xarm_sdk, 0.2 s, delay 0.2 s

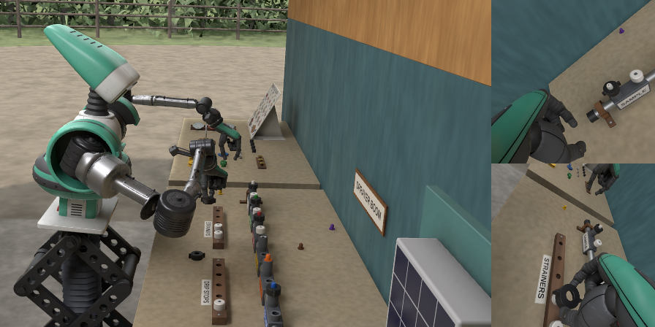R 369 67 994, 0 0 -100, 37 93 0, 18, tips 15 25 124, 16 71 125, 6 44 63, -10 41 57, -21 41 52. L 450 448 1027, 0 0 -100, -100 0 0, 12, tips 15 -28 125, 15 -66 126, 7 -44 74, -10 -40 66, -22 -39 60. Base. Camera 355 -1710 1632, 7 96 -28, 100 -6 4
right.set_servo_cartesian([368.7, 67.4, 993.8, 179.9, -0.1, 158.5])
right.set_gripper_position(156)
right.move_thumb(15.3, 24.7, 124.1)
right.move_index(15.5, 70.5, 125.4)
right.move_middle(6.1, 44.1, 63.5)
right.move_ring(-9.8, 41.4, 56.9)
right.move_little(-21.4, 40.9, 52.0)
left.set_servo_cartesian([449.9, 447.8, 1026.6, -179.8, 0.3, -90.2])
left.set_gripper_position(109)
left.move_thumb(14.8, -27.7, 124.7)
left.move_index(14.8, -66.1, 126.0)
left.move_middle(6.5, -44.0, 74.1)
left.move_ring(-9.8, -39.9, 66.1)
left.move_little(-21.6, -38.8, 59.6)
base.move(0.0, 0.0, 0.0)

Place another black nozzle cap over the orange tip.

right.set_servo_cartesian([400.7, -3.0, 1049.5, 180.1, -0.2, 142.3])
right.set_gripper_position(21)
right.move_thumb(16.2, 41.0, 120.0)
right.move_index(17.3, 54.6, 121.7)
right.move_middle(6.1, 44.1, 63.4)
right.move_ring(-10.4, 41.9, 56.5)
right.move_little(-21.5, 42.1, 50.8)
left.set_servo_cartesian([449.7, 447.4, 1026.8, -179.8, 0.3, -90.2])
left.set_gripper_position(112)
left.move_thumb(14.8, -27.8, 124.7)
left.move_index(14.7, -65.9, 125.9)
left.move_middle(6.5, -44.2, 73.8)
left.move_ring(-9.9, -39.8, 66.0)
left.move_little(-21.3, -38.7, 59.5)
base.move(0.0, -0.1, 0.0)
